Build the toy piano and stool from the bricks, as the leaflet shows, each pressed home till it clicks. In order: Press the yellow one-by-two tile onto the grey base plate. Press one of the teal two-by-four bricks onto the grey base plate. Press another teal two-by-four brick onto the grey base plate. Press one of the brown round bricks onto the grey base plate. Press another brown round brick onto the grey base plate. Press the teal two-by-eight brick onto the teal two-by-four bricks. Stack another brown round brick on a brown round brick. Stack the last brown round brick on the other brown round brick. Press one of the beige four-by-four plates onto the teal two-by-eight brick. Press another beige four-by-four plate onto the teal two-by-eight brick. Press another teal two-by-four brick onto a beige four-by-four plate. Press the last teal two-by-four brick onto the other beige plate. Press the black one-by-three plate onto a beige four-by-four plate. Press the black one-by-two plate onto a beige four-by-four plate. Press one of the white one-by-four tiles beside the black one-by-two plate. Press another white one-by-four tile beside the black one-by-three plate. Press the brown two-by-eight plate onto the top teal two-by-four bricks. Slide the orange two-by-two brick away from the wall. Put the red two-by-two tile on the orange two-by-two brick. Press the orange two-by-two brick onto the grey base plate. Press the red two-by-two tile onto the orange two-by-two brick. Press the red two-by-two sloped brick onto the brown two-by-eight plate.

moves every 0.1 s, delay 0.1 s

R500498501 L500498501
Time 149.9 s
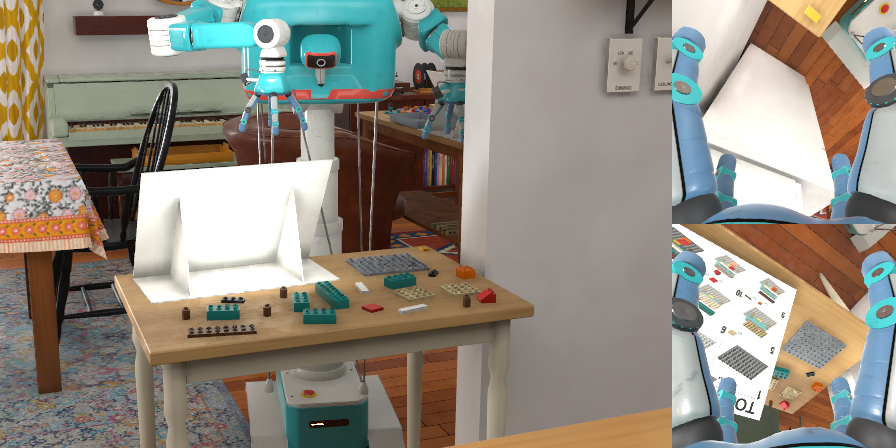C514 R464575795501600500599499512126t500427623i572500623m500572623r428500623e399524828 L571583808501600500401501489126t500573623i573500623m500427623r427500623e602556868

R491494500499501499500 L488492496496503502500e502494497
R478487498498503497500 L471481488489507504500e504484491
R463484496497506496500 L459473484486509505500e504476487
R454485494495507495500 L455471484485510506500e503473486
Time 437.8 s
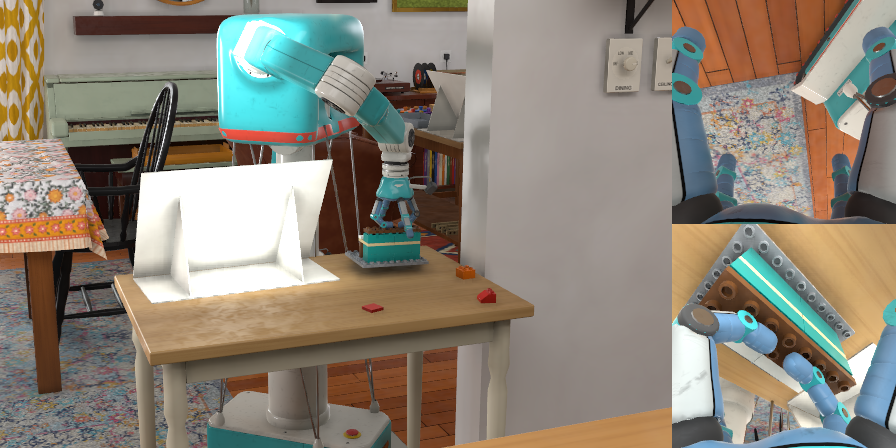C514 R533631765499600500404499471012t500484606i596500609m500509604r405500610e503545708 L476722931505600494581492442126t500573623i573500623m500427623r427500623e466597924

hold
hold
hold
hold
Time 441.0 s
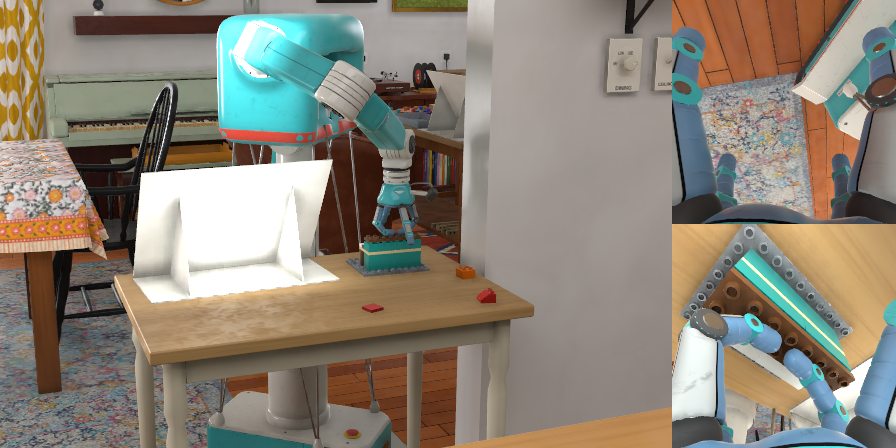C514 R534635766500600501404500471008t500488609i593500611m500509609r407500612e503547709 L476722931505600494581492442126t500573623i573500623m500427623r427500623e466597924

Ri505500496m500505503
hold
R500498500
R500497500t500498502m500504502
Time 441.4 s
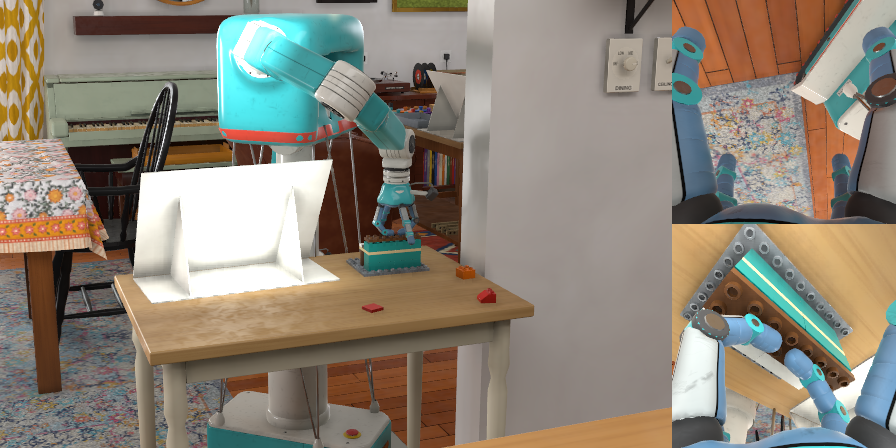C514 R534635766500600501404500471009t500488610i596500609m500510610r405500610e503547709 L476722931505600494581492442126t500573623i573500623m500427623r427500623e466597924

R500495500m500504502
R500493500
R500491500t500497502m500505503
R500491500
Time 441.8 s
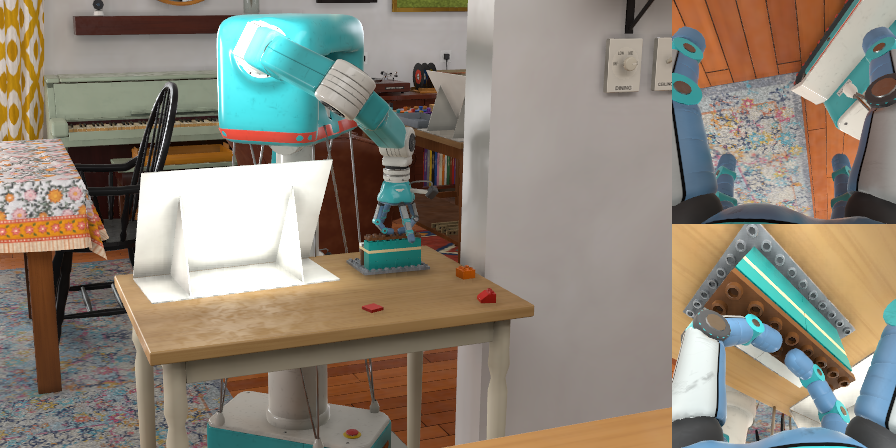C514 R534634766500600501404500471009t500488610i596500608m500511610r404500609e503546709 L476722931505600494581492442126t500573623i573500623m500427623r427500623e466597924

R500492500t500498501m500503502
R499495500t500500499m500500499
Rt500501499m500498499
hold
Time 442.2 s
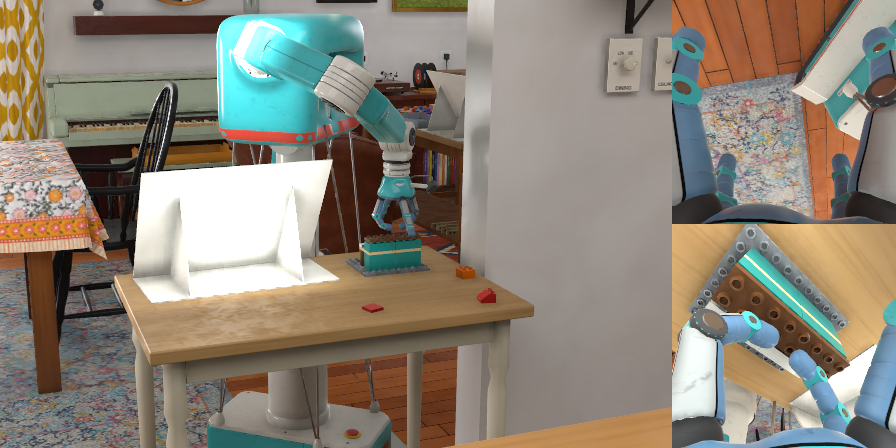C514 R534631766500600501404500471016t500486612i596500608m500515612r404500609e503545708 L476722931505600494581492442126t500573623i573500623m500427623r427500623e466597924

hold
hold
hold
hold
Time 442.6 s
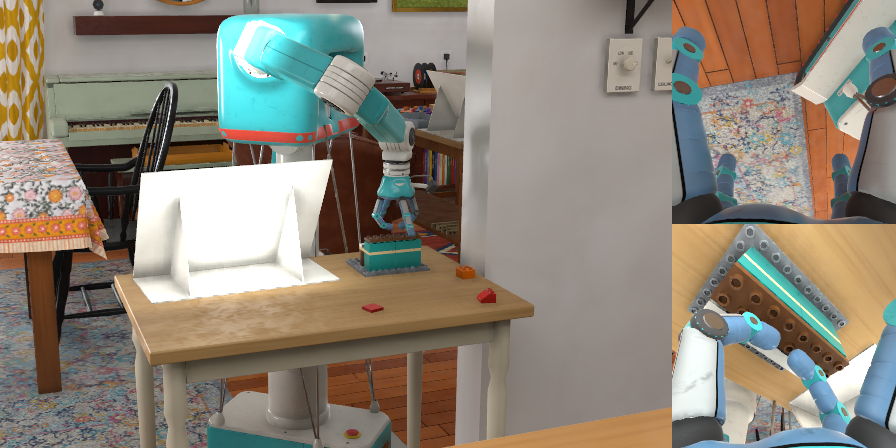C514 R534631765500600501404500471013t500487611i596500608m500513611r404500609e503545708 L476722931505600494581492442126t500573623i573500623m500427623r427500623e466597924

R500500500
hold
hold
R499499501
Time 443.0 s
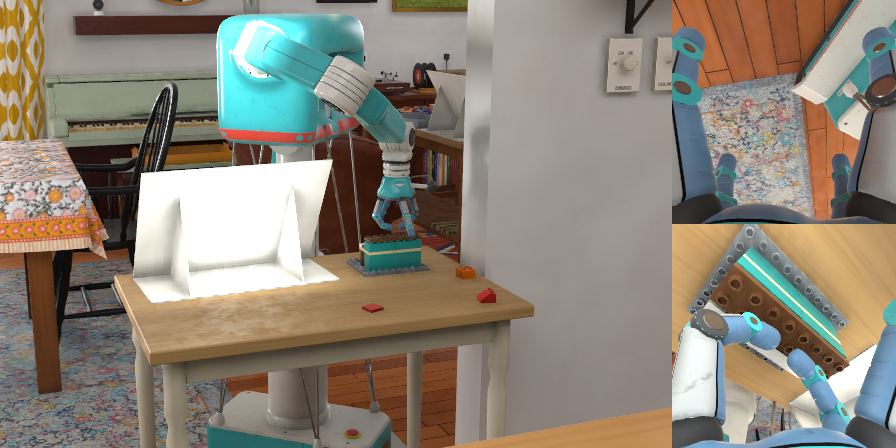C514 R534631765500600501404500471013t500487611i596500608m500513611r404500609e503545708 L476722931505600494581492442126t500573623i573500623m500427623r427500623e466597924

Rt500496500m500504500
R499499500t500487501m500513500
Rt500482501m500519501
R499500499
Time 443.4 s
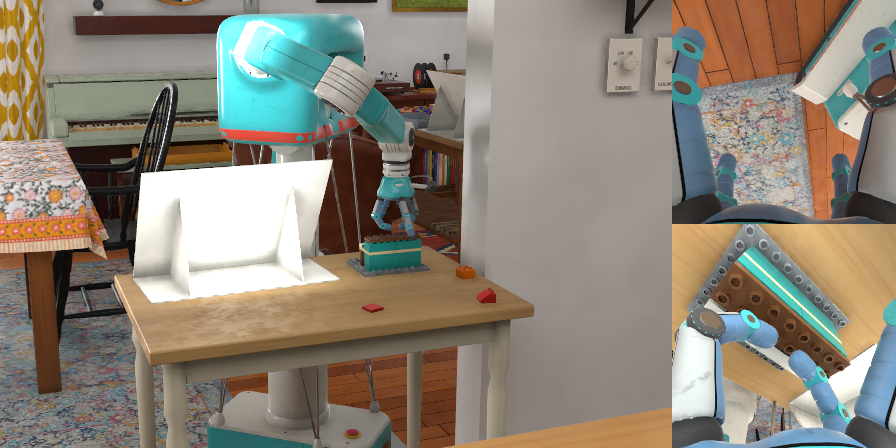C514 R534631766500600501404500471021t500482612i596500608m500516611r404500609e503545708 L476722931505600494581492442126t500573623i573500623m500427623r427500623e466597924

hold
R499500500499499500500
R499500500
R499500500
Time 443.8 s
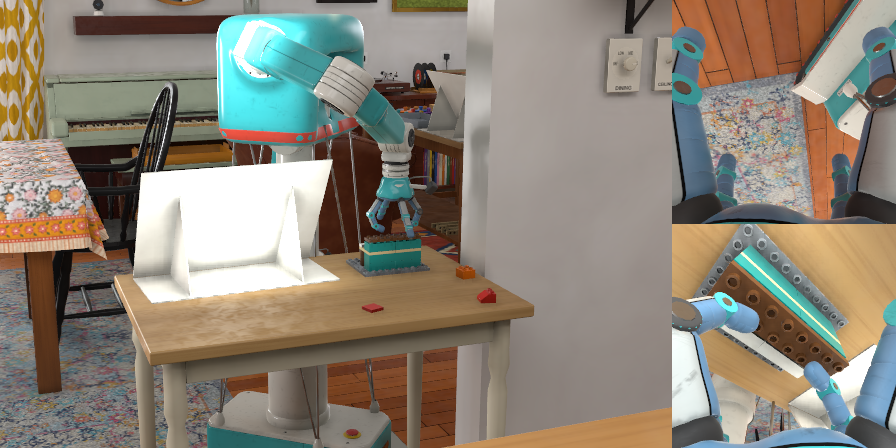C514 R533631765500600500404500470050t500468612i596500608m500532612r404500609e503545708 L476722931505600494581492442126t500573623i573500623m500427623r427500623e466597924

hold
R499500499
R499500500500499500500
R499500500
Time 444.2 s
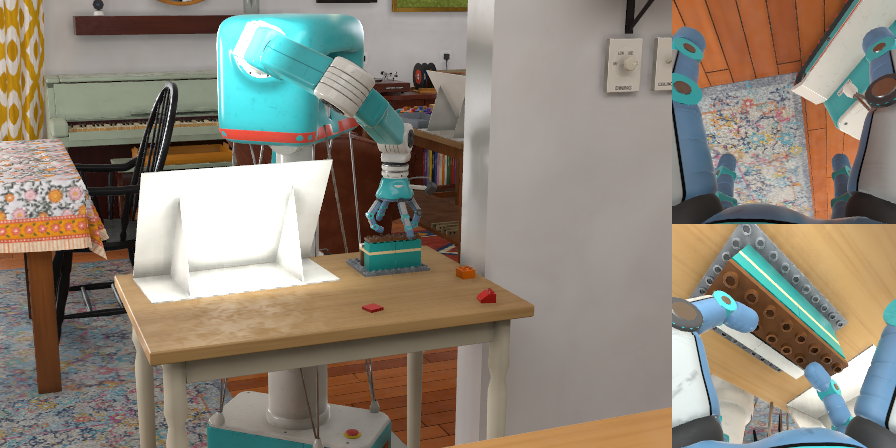C514 R533632765500600500405500470051t500468612i596500608m500532613r404500609e503545708 L476722931505600494581492442126t500573623i573500623m500427623r427500623e466597924

R499500500
hold
R499501499
R499507500
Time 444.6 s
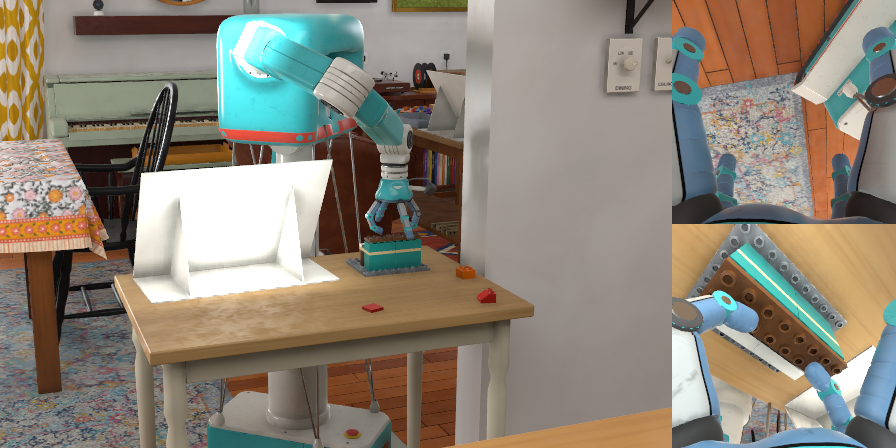C514 R533632765500600500405500469051t500468612i596500608m500532613r404500609e502546708 L476722931505600494581492442126t500573623i573500623m500427623r427500623e466597924

R499513500
R500514500500499500500
R499514499500499499500
R498514499502500495500m500500503
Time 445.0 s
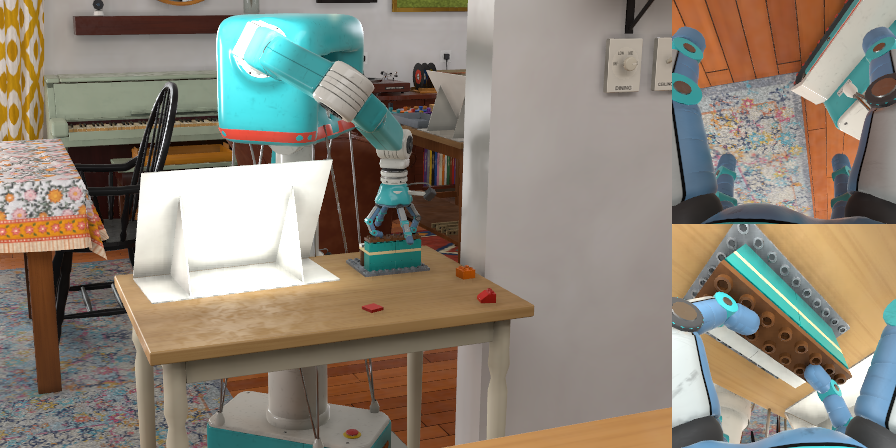C514 R533635765501600500405500469049t500470610i596500608m500532610r404500609e502548709 L476722931505600494581492442126t500573623i573500623m500427623r427500623e466597924

R497513499504500492500e488508494
R498512499503500494500t500497503m500500505
Rt500497503m500502507
R500512500499500504500m500503508
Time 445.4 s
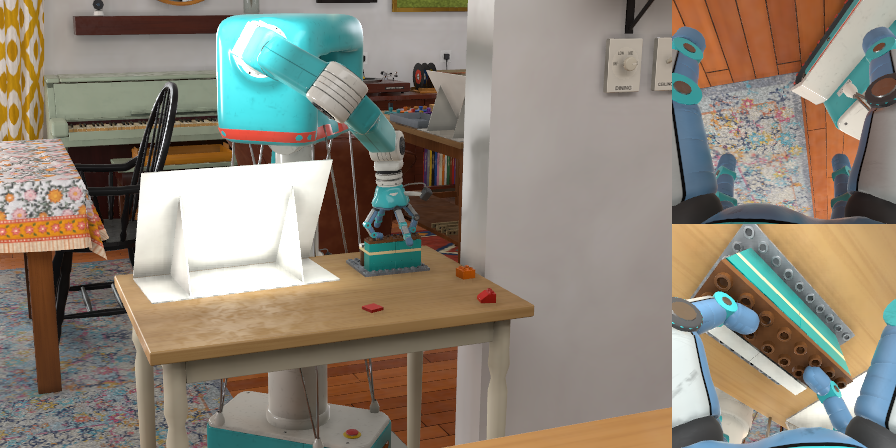C514 R532636765508600502405509469048t500469611i596500608m500530608r404500609e499548707 L476722931505600494581492442126t500573623i573500623m500427623r427500623e466597924

R501512500497500509500t500497503m500503509
R501512500496501511500t500497504m500503508
R500511500496500512500t500496505m500503508
Rt500494505
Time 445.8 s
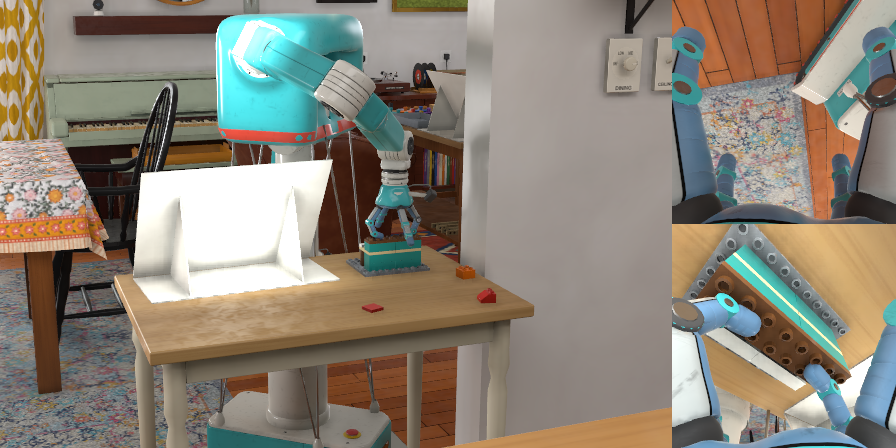C514 R533636765498600499405498469048t500471610i596500608m500532612r404500609e504547710 L476722931505600494581492442126t500573623i573500623m500427623r427500623e466597924

Rt500492506m500502504
R496514498501500498500t500490507
R496514498503500492500t500489507m500501502
R496513499504500490500t500489506
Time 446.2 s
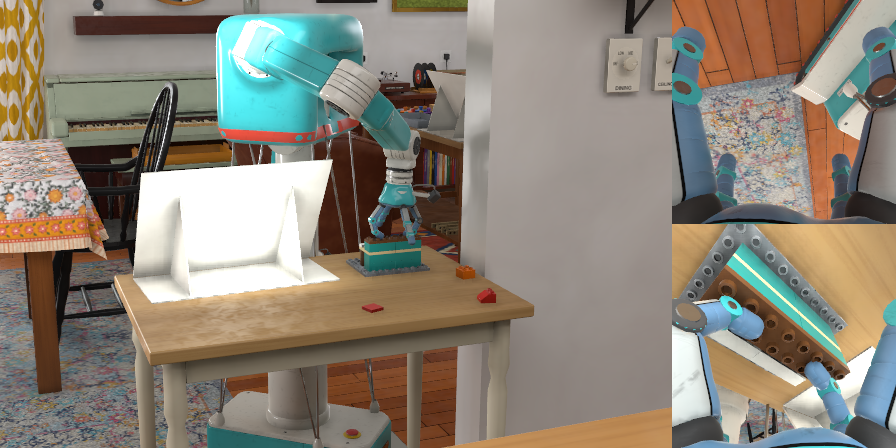C514 R533636765495600498405495469047t500472610i596500608m500533614r404500609e505547711 L475722931505600494581492442126t500573623i573500623m500427623r427500623e466597924

R497513499504500491500t500490504m500503504
R499512500503500494500
R500511500501500498500m500506506
R501505500499500503500m500507507
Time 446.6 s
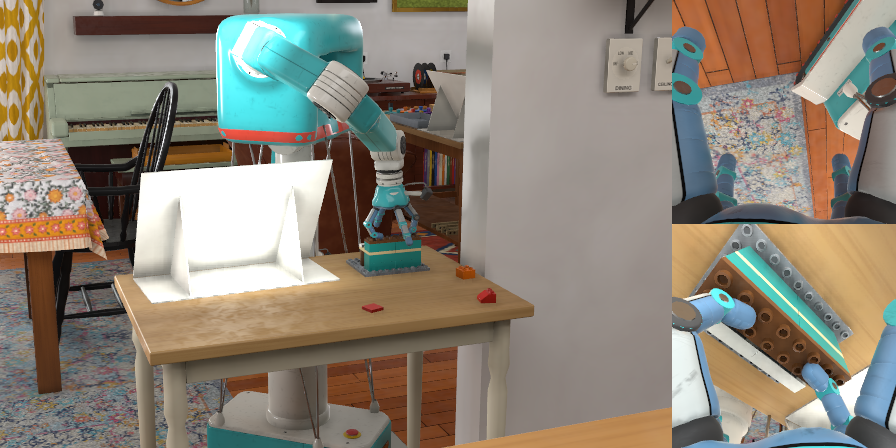C514 R532636765507600502405507468050t500466614i596500608m500529610r404500609e500548707 L475722931505600494581492442126t500573623i573500623m500427623r427500623e466597924

R501495500498500506500t500496501m500508507
R501482500498500505500t500497501
R501473501m500507504e504480498
R500478501t500504498m500501500
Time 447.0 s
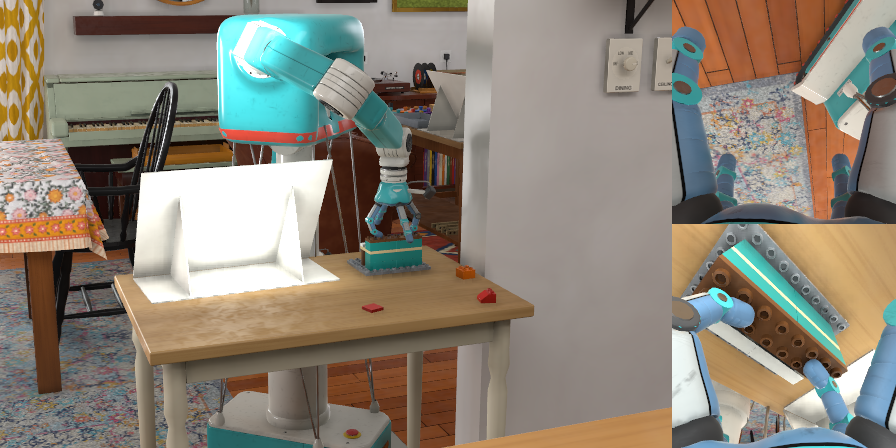C514 R532633765500600500405500468054t500465614i596500608m500532616r404500609e503545708 L476722931505600494581492442126t500573623i573500623m500427623r427500623e466597924

Rt500509496i498500502m500492496r503500503
Rt500512495i495500504m500484493r505500504
Rt500500501i500500499m500501500r499500500
R501499499t500501501i500500499m500498500r501500500
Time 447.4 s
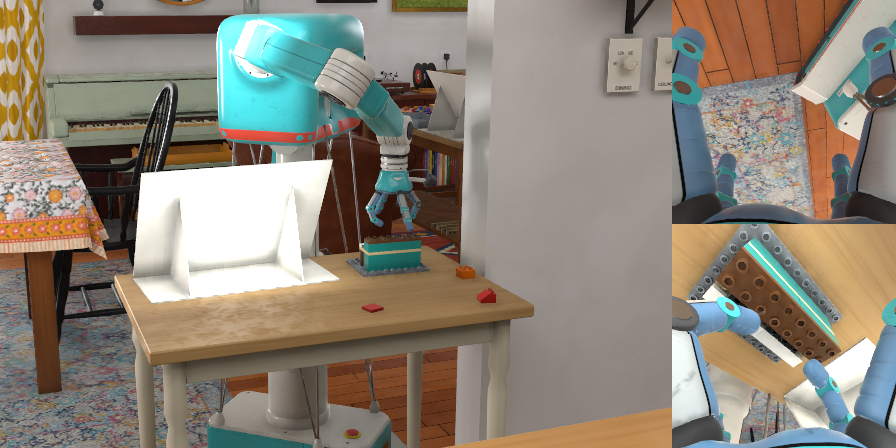C514 R532628765500600500405500468044t500472611i595500610m500529614r406500610e503541708 L476721931505600494581492442126t500573623i573500623m500427623r427500623e466597924

R511499495501500499500t500500501i503500497m500493498r496500497
R522501491501499498500t500507499m500494497
R531506488501498497500t500508499m500493497
R536511486501497496500t500510499m500493499
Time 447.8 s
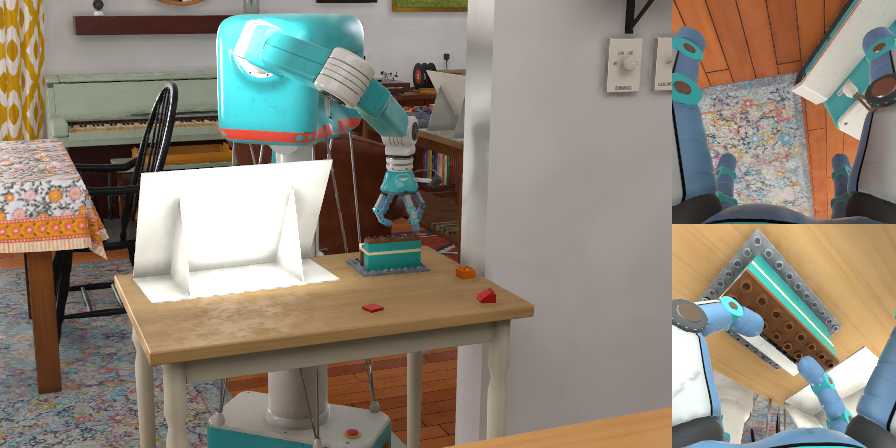C514 R537628763501600501405501468036t500473612i595500609m500523612r404500609e503541708 L476721931505600494581492442126t500573623i573500623m500427623r427500623e466597924

R537514485502497496500t500510500
R536515485502497496500t500503500m500495500
R537516486501497496500t500503500m500495500
R536516486501497496500t500501498m500496497
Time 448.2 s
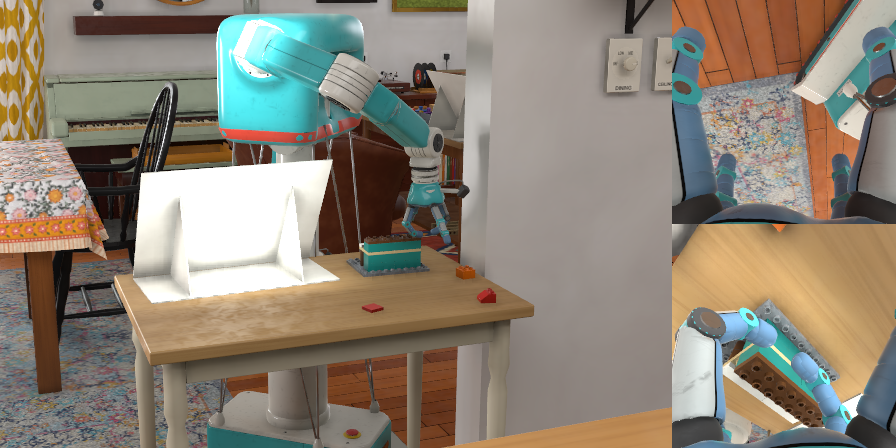C514 R553634757507600503407507464019t500484611i596500608m500517611r403500608e505544710 L476721931505600494581492442126t500573623i573500623m500427623r427500623e466597924

R532516487501498497500t500507495i499500502m500489492r503500502
R526515489501498497500t500501500i501500500m500498499r501500500
R520514492501499497500t500503498i498500502m500494497r501500501
R514512495501499498500t500498503i500500499m500504504r497500497
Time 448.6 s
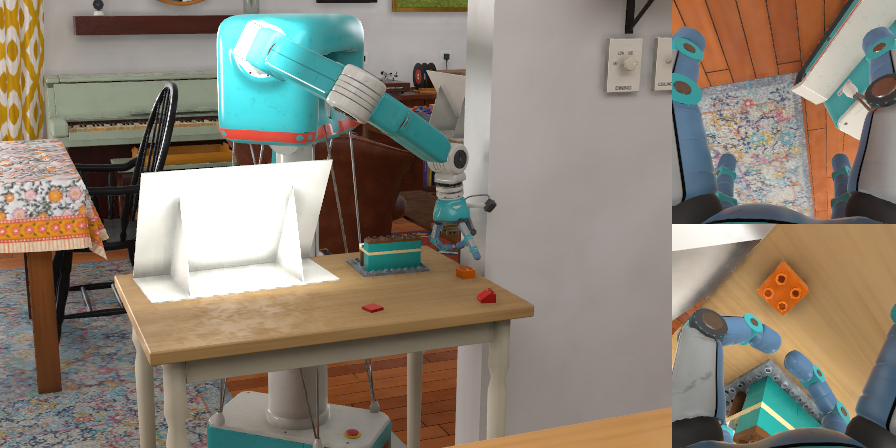C514 R567641751511599505409512461008t500488608i596500609m500509607r407500611e509550715 L476721931505600494581492442126t500573623i573500623m500427623r427500623e466597924

R506507497t500499502r498500498
Ri502500498r497500497
Ri502500498r498500498
R500498500i502500498r498500498
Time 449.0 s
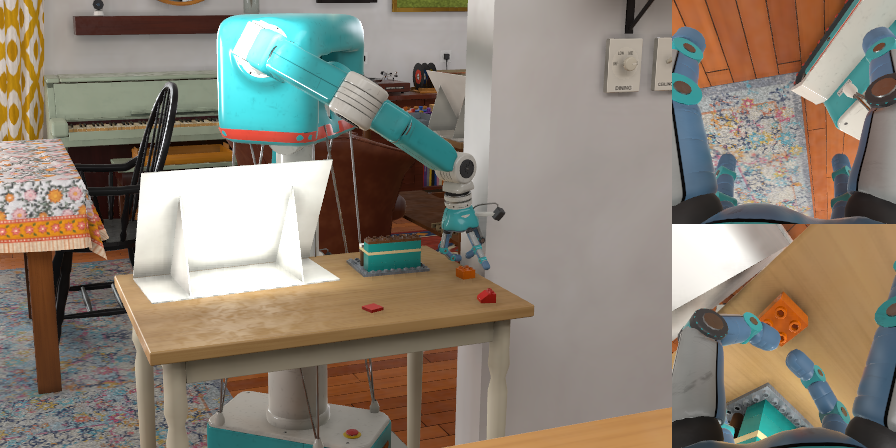C514 R571645750512599506409514460012t500487611i593500611m500512610r407500612e510553717 L476722931505600494581492442126t500573623i573500623m500427623r427500623e466597924

hold
Ri502500498
Ri502500498r495500496
Ri502500498
Ri502500498
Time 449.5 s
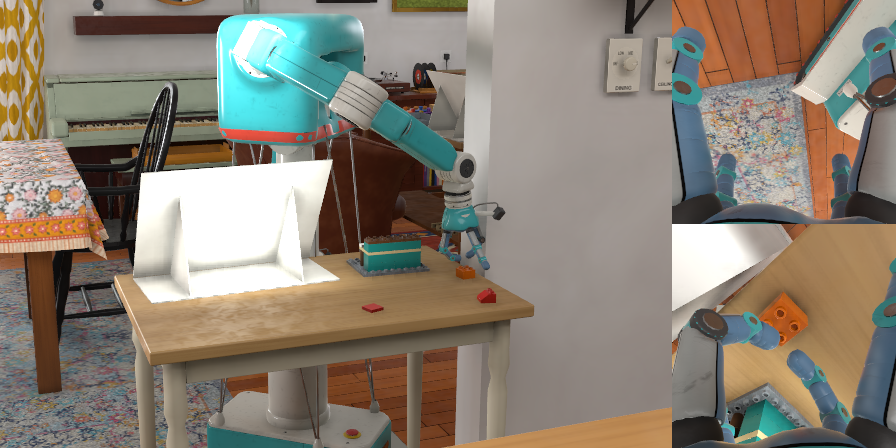C514 R571644750513599506409514460013t500486611i591500613m500513611r407500612e510553717 L476722931505600494581492442126t500573623i573500623m500427623r427500623e466597924

hold
hold
R500506500
R500513500
R499514500
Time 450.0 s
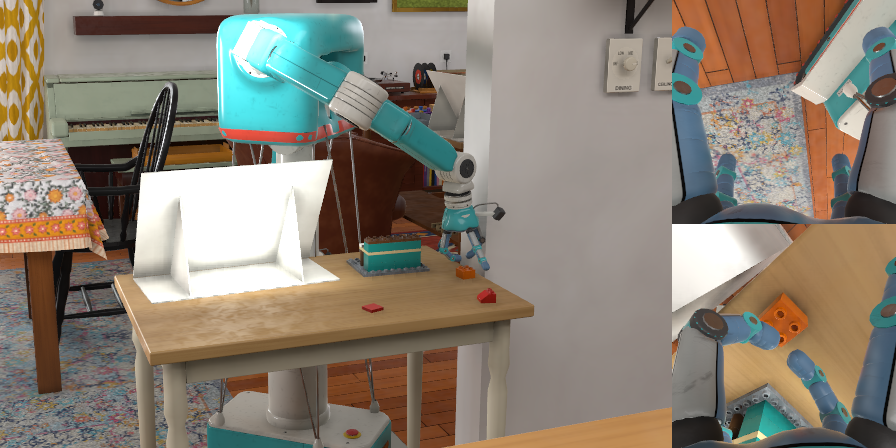C514 R571645749513599506409514460013t500486611i590500614m500513611r404500609e510553717 L476722931505600494581492442126t500573623i573500623m500427623r427500623e466597924

R499510500
R500506500e502501503
R500503500
hold
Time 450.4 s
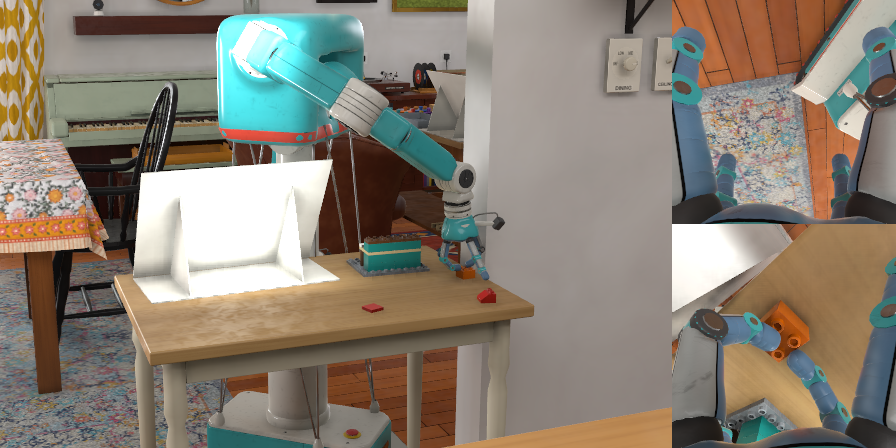C514 R571650750513599506409514460012t500487610i590500614m500513611r404500609e511556719 L476722931505600494581492442126t500573623i573500623m500427623r427500623e466597924

hold
Rt500503502i506500495m500496501
hold
Ri506500495m500496500
Rt500504501m500495500
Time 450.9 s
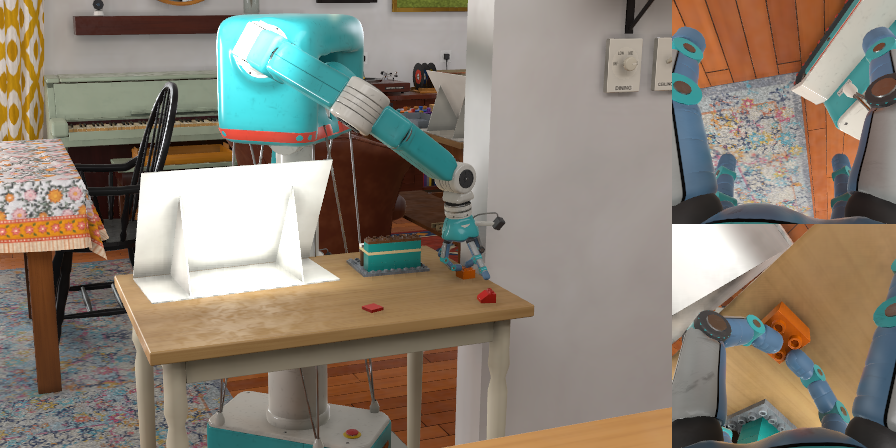C514 R571650750513599506409514460007t500490610i593500612m500511611r404500609e511556719 L476722931505600494581492442126t500573623i573500623m500427623r427500623e466597924

Rt500504500m500496500
Rt500505500m500497501
Rt500499500m500497501
Rt500501500m500498501
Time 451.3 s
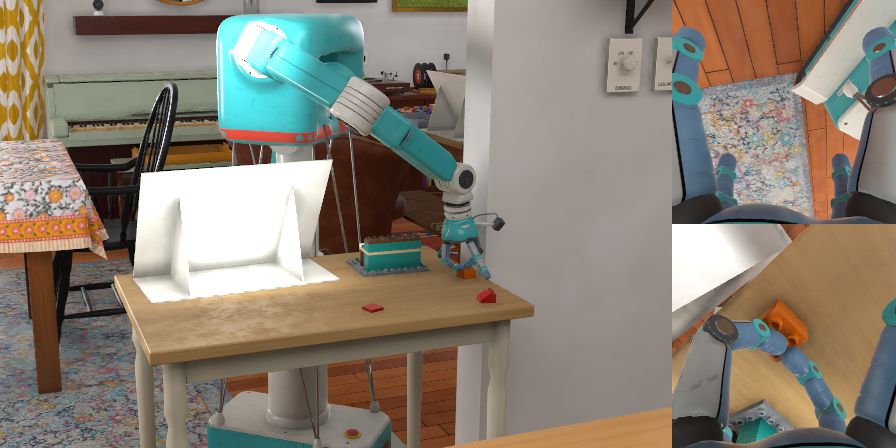C514 R571650749513599506409514460000t500493611i596500609m500507610r404500609e511556719 L476722931505600494581492442126t500573623i573500623m500427623r427500623e466597924

Rt500503498i499500501m500497498r501500500
Rt500505497i496500503m500496497r503500503
Ri494500505r505500504
R499499500t500505497i494500505r505500504
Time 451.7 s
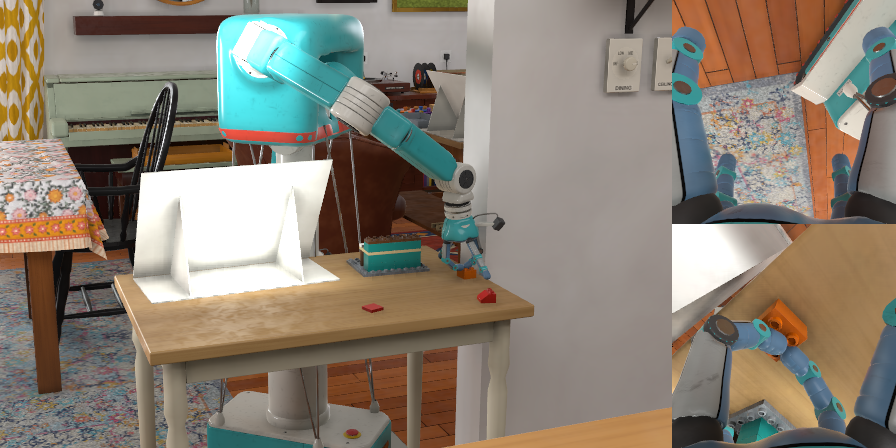C514 R571650749513599506409514460000t500493612i594500611m500506610r407500612e511556719 L476722931505600494581492442126t500573623i573500623m500427623r427500623e466597924

R499498500i495500504r504500503
Ri495500504r505500503
hold
Rr504500503
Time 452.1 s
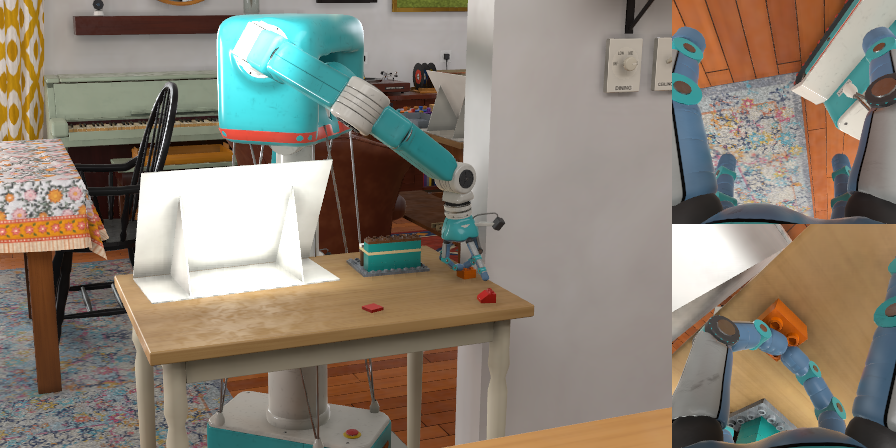C514 R571650749513599506409514460000t500494612i588500615m500507611r413500616e511556719 L476722931505600494581492442126t500573623i573500623m500427623r427500623e466597924

Rr506500503
R499499499
R497500498r502500501
R494500494r502500501
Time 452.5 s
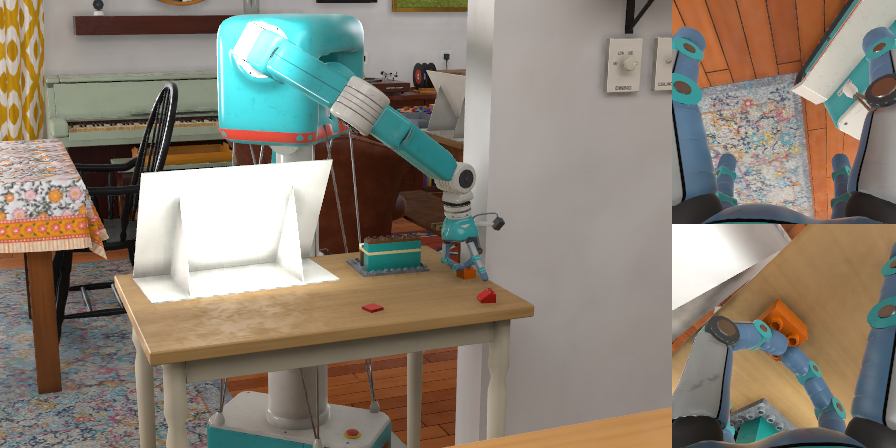C514 R571650749513599506409514460000t500494612i587500616m500507611r419500619e511556719 L476722931505600494581492442126t500573623i573500623m500427623r427500623e466597924

R490500490
R487500486
R484500483
R482500480
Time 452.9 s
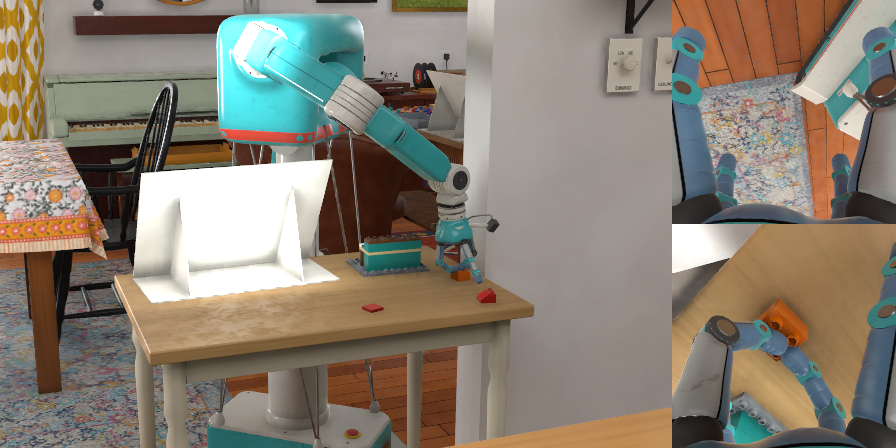C514 R566650745513599506409514460000t500494612i587500617m500507611r420500620e508555716 L476722931505600494581492442126t500573623i573500623m500427623r427500623e466597924

R481500479
R481500480
R482500481
R484500482
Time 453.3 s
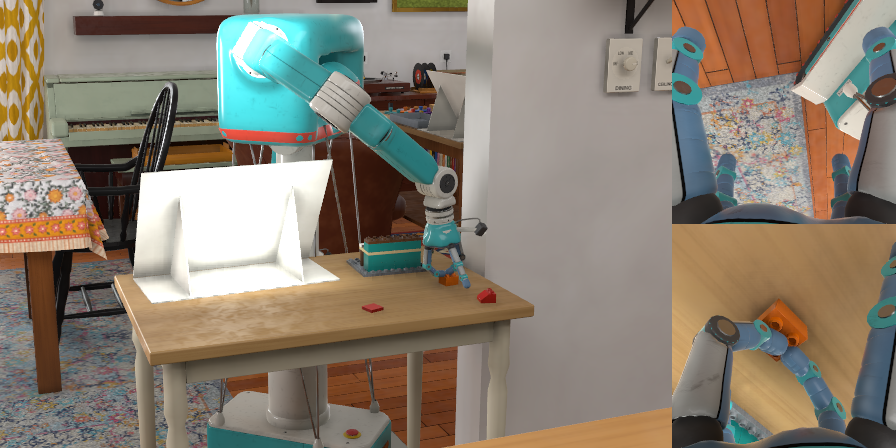C514 R558650736513599506409514460000t500494612i587500617m500507611r420500620e501553709 L476722931505600494581492442126t500573623i573500623m500427623r427500623e466597924

R486500484
R490500490t500503497i501500499m500496497r499500500
R495500496t500499498i504500497m500500499r493500496
Rt500495499m500505500r487500492
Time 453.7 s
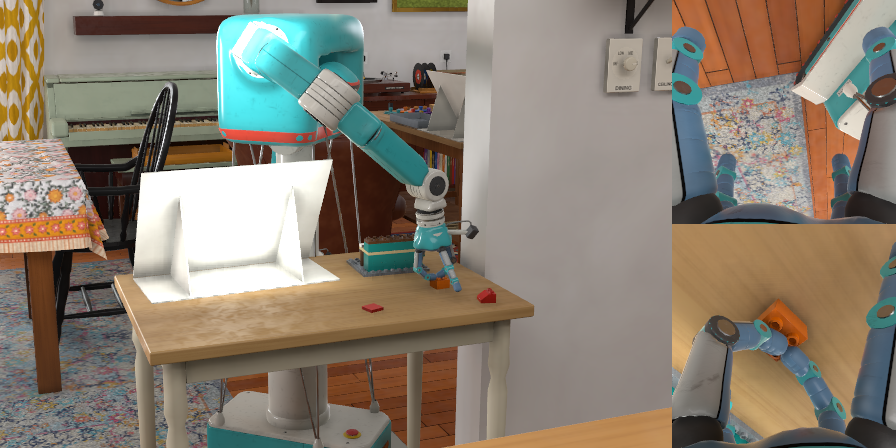C514 R553650731513599506409514460000t500494612i586500617m500507611r419500620e495551705 L476722931505600494581492442126t500573623i573500623m500427623r427500623e466597924

Rt500493500i510500492m500507501
Rt500493501i508500493m500508502r491500493
Rt500497500i506500495r495500496
Ri503500497
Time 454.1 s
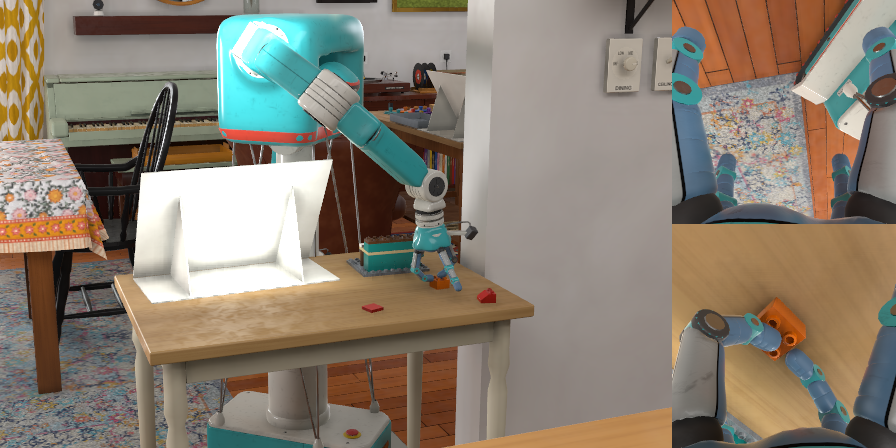C514 R553650731513599506409514460012t500487611i594500611m500512611r408500612e495551705 L476722931505600494581492442126t500573623i573500623m500427623r427500623e466597924

Ri502500498m500501500r497500497
R500496500r497500497
R500493500i502500498m500499500
R500489500r498500498
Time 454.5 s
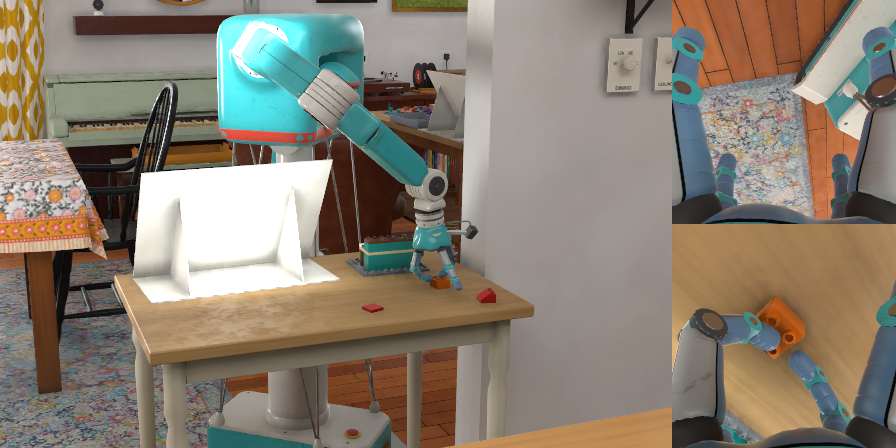C514 R553650731513599506409514460014t500487611i594500611m500514611r406500611e495551705 L476722931505600494581492442126t500573623i573500623m500427623r427500623e466597924

R500487500
R500485500
R500484500i503500497r498500498
R500488500
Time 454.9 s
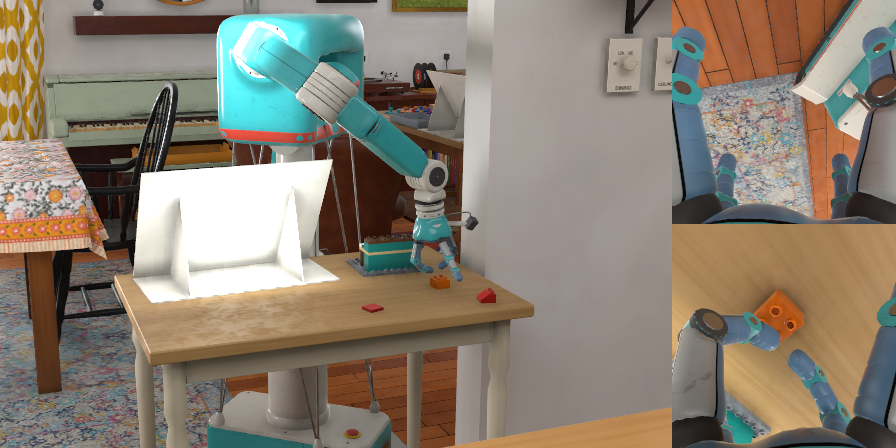C514 R553644731513599506409514460013t500487611i594500610m500513611r407500611e494548704 L476722931505600494581492442126t500573623i573500623m500427623r427500623e466597924

R500494500
Rr498500498
hold
Rr498500498
R494497495500499500500t500491501m500508500r498500498
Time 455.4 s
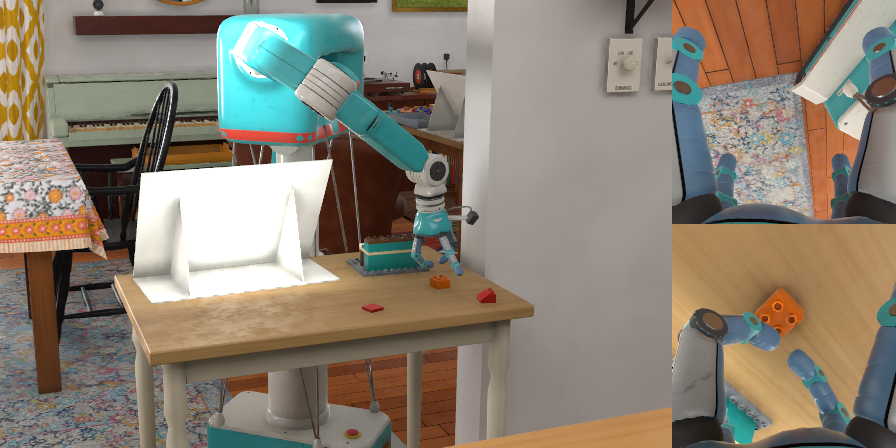C514 R553642731513599506409514460013t500487611i594500610m500513611r408500613e494546703 L476722931505600494581492442126t500573623i573500623m500427623r427500623e466597924

R485493485499497501500t500486501m500513500
R476493474499496503500
R470496467498495503500t500494500
R467500465498494503500r496500497e475488488
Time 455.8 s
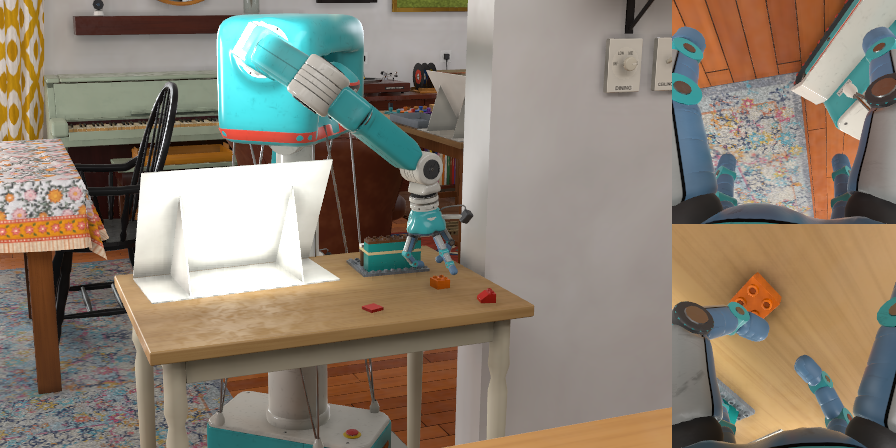C514 R548641724511599505411512457034t500475612i594500610m500523611r410500614e489543700 L476722931505600494581492442126t500573623i573500623m500427623r427500623e466597924

R466502464498493504500e477489490
R467503463499494504500e478492492
R466505463498494504500r497500497
R468506465498494503500r497500497
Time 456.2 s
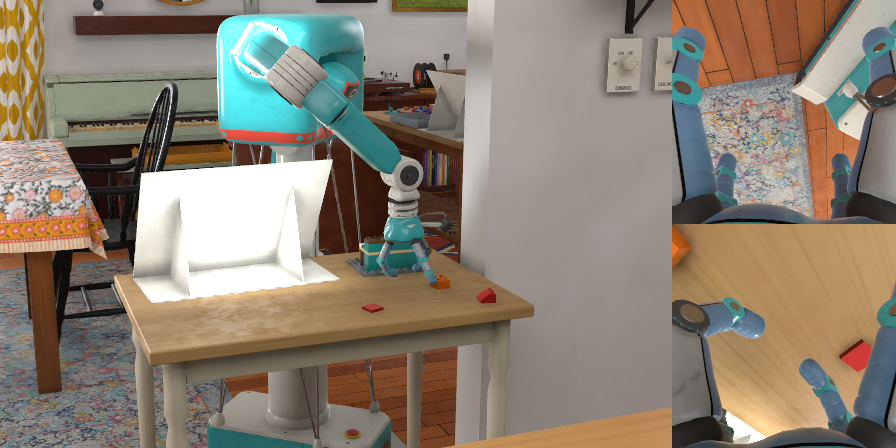C514 R533642709505600503415506448039t500474612i594500610m500526612r407500611e478539695 L476722931505600494581492443126t500573623i573500623m500427623r427500623e466597924

R470507469498495503500r497500497
R475508474498496502500r498500498
R482510481499497502500
R489508488499498501500
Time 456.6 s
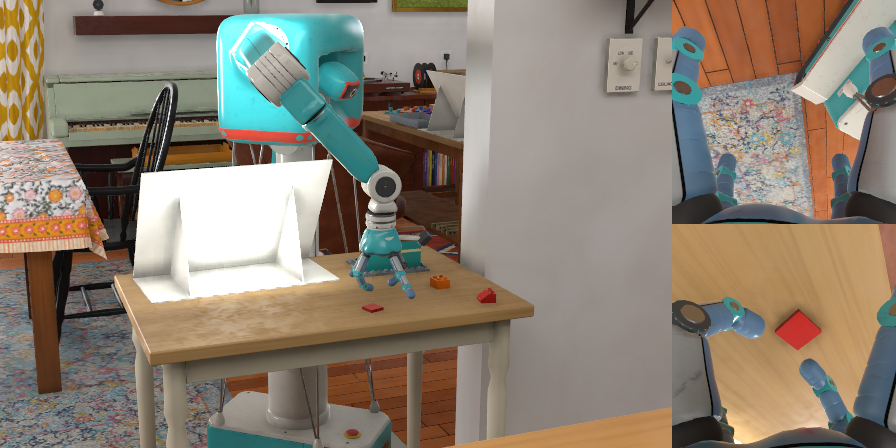C514 R520645696501600501419501442039t500474612i594500610m500526612r407500612e470538694 L476722931505600494581492442126t500573623i573500623m500427623r427500623e466597924

Rr498500498
R499500499r498500498
R500499500r498500498
hold
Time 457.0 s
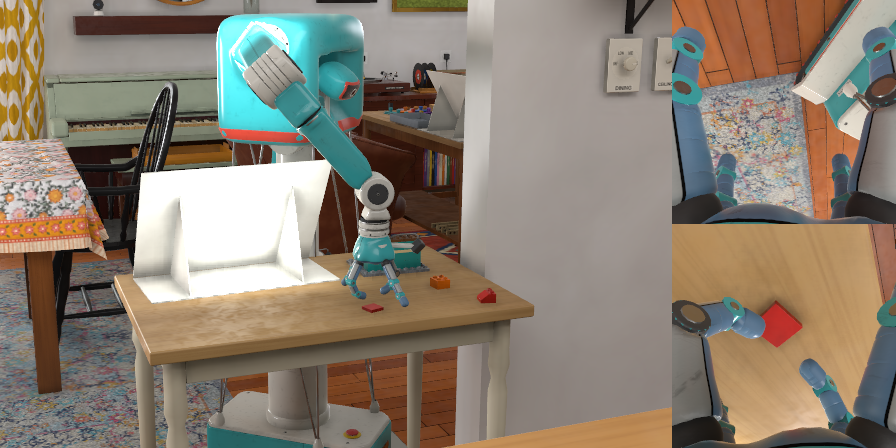C514 R517647692500600500420500440039t500474612i594500610m500526612r409500613e469539694 L476722931505600494581492442126t500573623i573500623m500427623r427500623e466597924

R500503502
R501509505
R500512505
R500510503500501500500
R500507501
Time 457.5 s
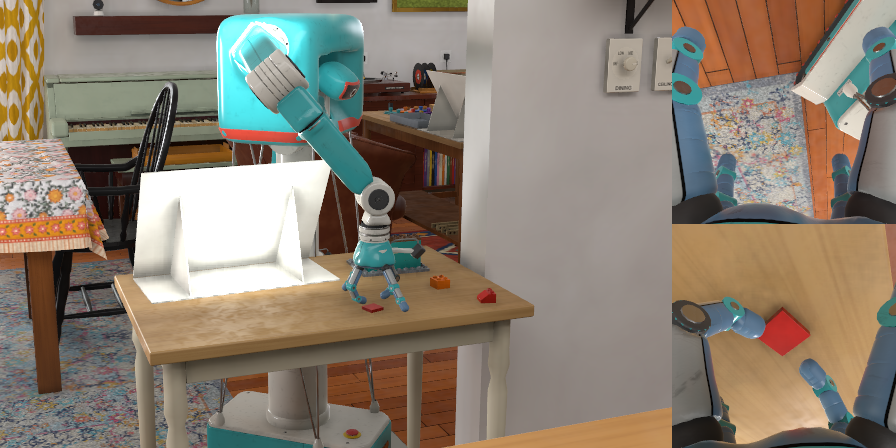C514 R518651694500600500420500440039t500474612i594500610m500526612r410500614e471542694 L476722931505600494581492442126t500573623i573500623m500427623r427500623e466597924

R500505500
R500505500
R500504500
R500502500
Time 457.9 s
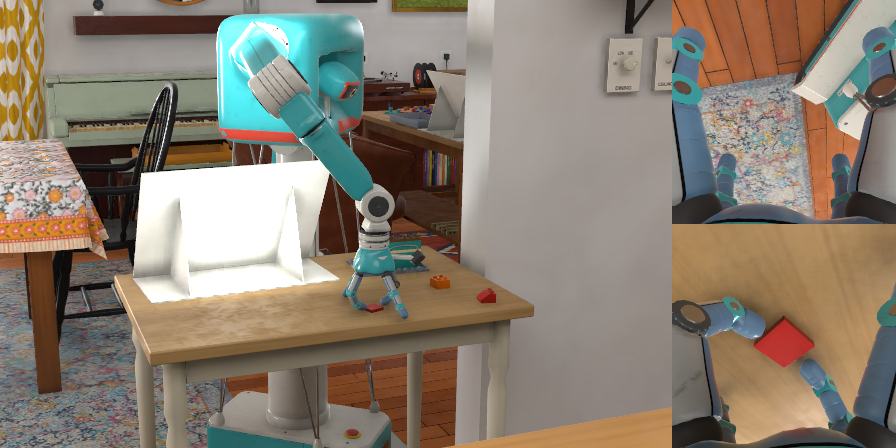C514 R518654694500600500419500441039t500474612i594500610m500526612r410500614e472544695 L476722931505600494581492442126t500573623i573500623m500427623r427500623e466597924

hold
Rr495500496
Rt500505500i502500498m500495500r494500494
hold
